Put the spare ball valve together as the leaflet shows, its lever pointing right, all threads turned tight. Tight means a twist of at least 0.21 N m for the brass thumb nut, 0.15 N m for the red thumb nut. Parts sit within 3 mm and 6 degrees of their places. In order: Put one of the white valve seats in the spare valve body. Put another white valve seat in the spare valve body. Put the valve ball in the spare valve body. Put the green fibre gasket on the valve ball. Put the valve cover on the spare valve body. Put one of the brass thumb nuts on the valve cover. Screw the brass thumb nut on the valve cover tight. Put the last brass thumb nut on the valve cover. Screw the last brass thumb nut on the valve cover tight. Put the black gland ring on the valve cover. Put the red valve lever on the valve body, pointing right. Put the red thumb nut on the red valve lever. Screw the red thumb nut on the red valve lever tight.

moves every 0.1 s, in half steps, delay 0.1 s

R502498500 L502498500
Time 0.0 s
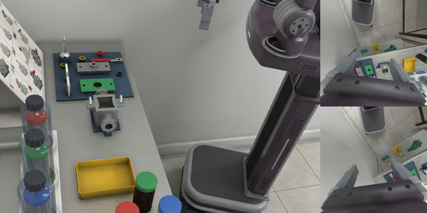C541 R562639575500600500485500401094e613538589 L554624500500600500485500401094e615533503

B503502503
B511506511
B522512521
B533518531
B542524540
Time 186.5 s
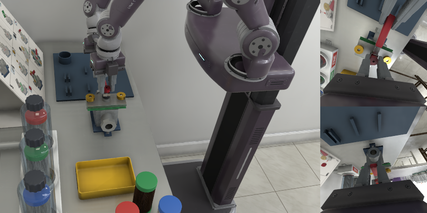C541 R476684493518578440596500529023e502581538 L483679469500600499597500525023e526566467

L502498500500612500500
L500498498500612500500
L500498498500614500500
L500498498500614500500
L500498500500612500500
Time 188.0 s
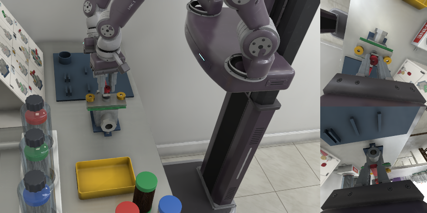C541 R476684493518578440596500529023e502581538 L483679469501600500401501487023e526566466

L500500500500612502500
L500500500500614502500
L500500500500614502500
L500500500500612502500
L502500500500612502500
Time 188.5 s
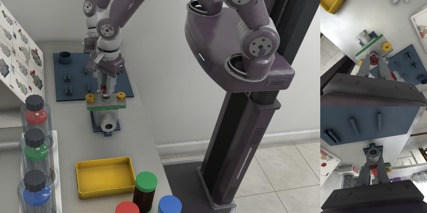C541 R476684493518578440596500529023e502581538 L483679469500600499431501573023e526566467

L502500500502610502500
L502500500500576500500
L502500500500532500500
hold
hold
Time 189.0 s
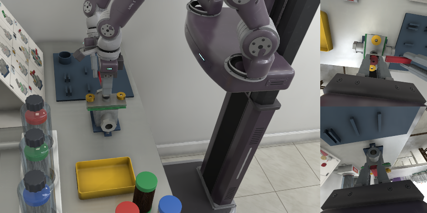C541 R476684493518578440596500529023e502581538 L483679469500600500480500598023e526566467

L502500500500500500510
hold
L502498500500496500500
L502498500500460500500
L502498500500418500500
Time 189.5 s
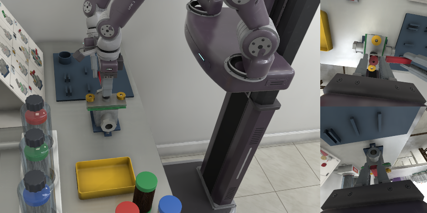C541 R476684493518578440596500529023e502581538 L483679469500600500469500595033e526566467

L502498500500394502500
L502498500500388502500
L502498500500386500500
L502498500500386500500
L502498500500386500500
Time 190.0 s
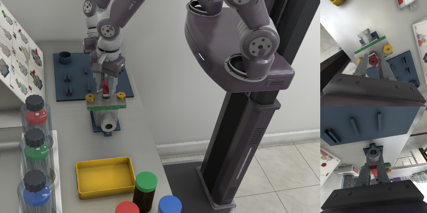C541 R476684493518578440596500529023e502581538 L483679469499600500401500512033e526566466

L502498500500386500500
L502498500500386500500
L502498500500388500500
L502498500500388500500
L502498500500388500500
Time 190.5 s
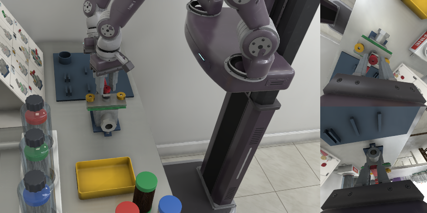C541 R476684493518578440596500529023e502581538 L483679469500600500433499426033e526566467

L504498500500386500500
L504498500500386500500
L502498500500388500500
L502498500500388500500
L502498500500386500500
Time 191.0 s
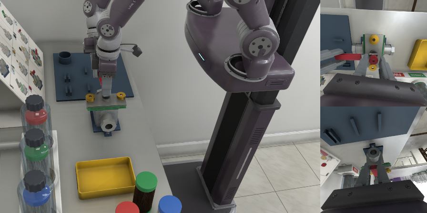C541 R476684493518578440596500529023e502581538 L483679469500600499531499405033e526566467

L502498500500386502500
L502498500500386502500
L502498502500388500500
L502498500500388500500
L502498500500386500500
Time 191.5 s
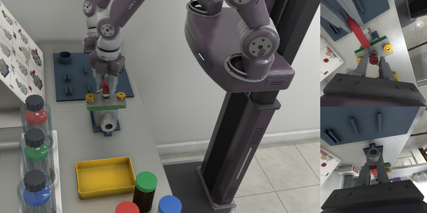C541 R476684493518578440596500529023e502581538 L483679469500600499598500480033e526566467

L502498500500386502500
L502498500500386502500
L502498500500388500500
L502498500500390500500
L502498500500424500500
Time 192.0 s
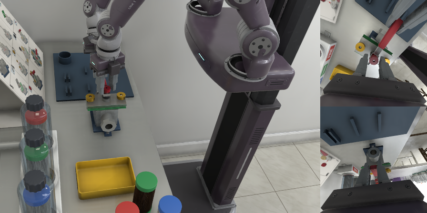C541 R476684493518578440596500529023e502581538 L483679469500600500566500575033e526566466

L502498500500472500467
L502498500500530502500
L500500500500578502500
L500500500500602500500
L500500500500606500500
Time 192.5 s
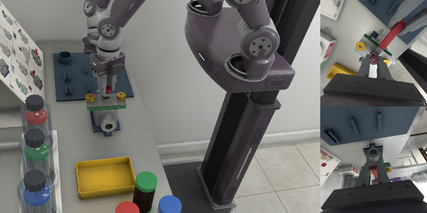C541 R476684493518578440596500529023e502581538 L483679469500600500587500549023e526566467

L500500500500606500500
L500500500500606500500
L500500500500606500500
L500500500500606500500
L500500500500606502500
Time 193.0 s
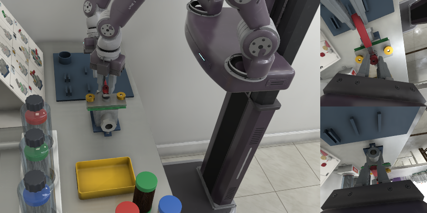C541 R476684493518578440596500529023e502581538 L483679469500600500584500446023e526566467

L500500500500606502500
L500500500500606500500
L500500500500606500500
L500500500500606500500
L500500500500606500500
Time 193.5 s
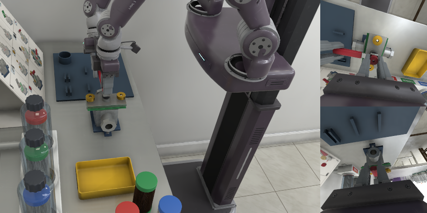C541 R476684493518578440596500529023e502581538 L483679469500600500511500401023e526566467

L500500500500606500500
L500500500500604502500
L500500500500580502500
R502498500 L502498500500478500500
L502498500500450498500
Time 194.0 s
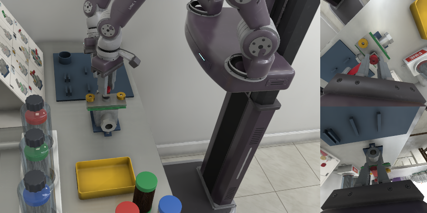C541 R476684493518578440596500529023e502581538 L483679469500600500463500407025e526566467

hold
R502498500
hold
L502498500500508500500
L502498500500534500500
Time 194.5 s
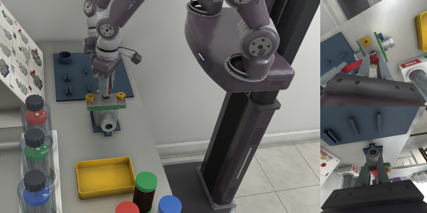C541 R476684493518578440596500529023e502581538 L483679469500600500462500407023e526566467

L504498500500560500500
L502498500500572500500
L502498500500574500500
L502498498500574500500
L502498498500574500500
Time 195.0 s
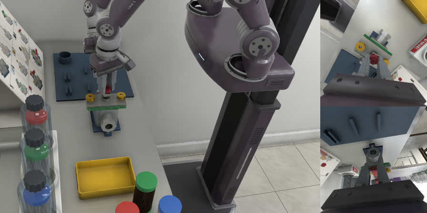C541 R476684493518578440596500529023e502581538 L483679469501600500412500453023e526566467

L502498498500574500500
L502498498500568502500
L502498498500542502500
L502498498500516500500
hold
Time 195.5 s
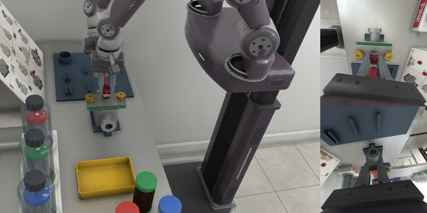C541 R476684493518578440596500529023e502581538 L483679469500600500401500490023e526566467

hold
L502498498500500502514
hold
hold
hold
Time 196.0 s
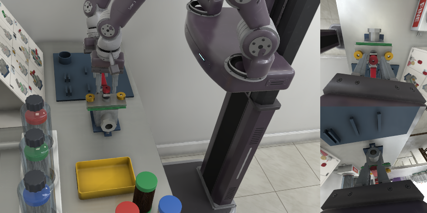C541 R476684493518578440596500529023e502581538 L483679469500600500401500490037e526566466

L502496502
L502492502
L502484500
L502472500
L502466500
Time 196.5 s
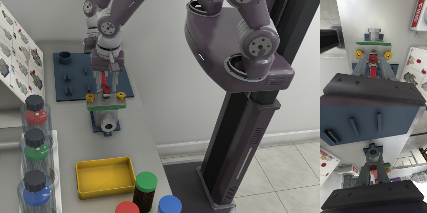C541 R476684493518578440596500529023e502581538 L483675469500600500401500490037e528564466

L502470500
L504482500
L504490500
L502496500
hold
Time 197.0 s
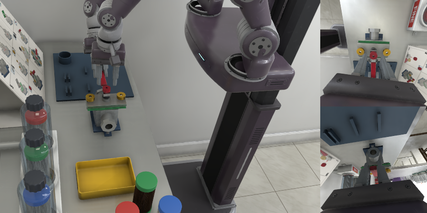C541 R476684493518578440596500529023e502581538 L483672469500600500401500490037e530561466

hold
R502498500500500500519 L504486500
R502496502 L506472496
R500488508 L516454486
R498478516 L528438472
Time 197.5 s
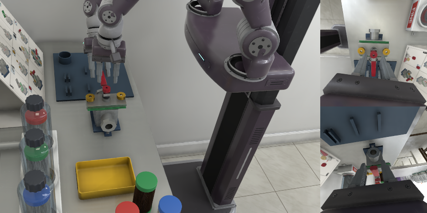C541 R476683494518578440596500529042e502581538 L485665467500600500401500490037e533558466

R496456532 L548432454
R496436548 L562436440
R504418560 L562444440
R516410566 L554452448
R524416564 L538466462
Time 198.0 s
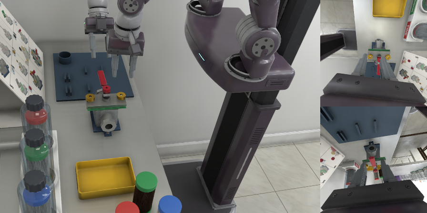C541 R476666506517578440596501529042e509567547 L498651454499600500401499490037e550546459

R526430556 L524480476
R520450538e518456520 L512490490e506498498
R512468522e502476508 Le500498500
R506486512
hold
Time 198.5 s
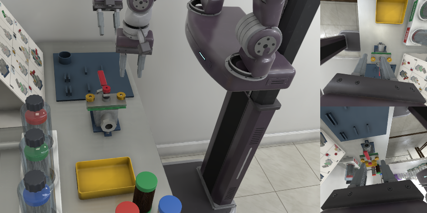C541 R480654516518578440596500529042e515557553 L501648450500600500401500490037e553544458

L504498500
hold
hold
hold
hold
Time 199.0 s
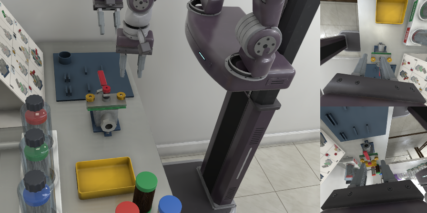C541 R481654516518578440596500529042e515557553 L501648450500600500401500490037e553544458

hold
hold
hold
hold
hold
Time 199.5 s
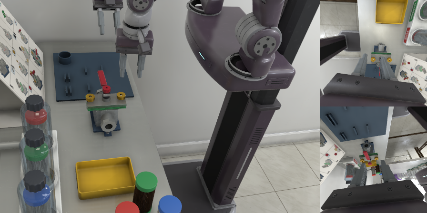C541 R481654516518578440596500529042e515557553 L501648450500600500401500490037e553544458

hold
hold
hold
hold
hold
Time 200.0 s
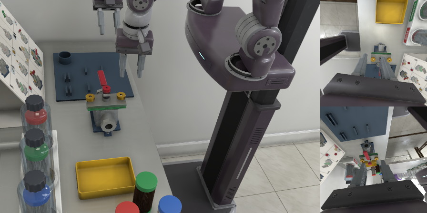C541 R481654516518578440596500529042e515557553 L501648450500600500401500490037e553544458

hold
hold
hold
hold
hold
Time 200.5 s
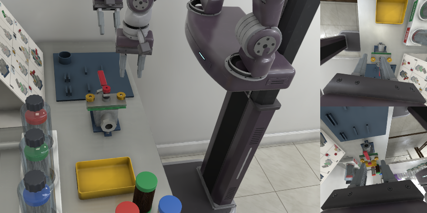C541 R481654516518578440596500529042e515557553 L501648450500600500401500490037e553544458

done
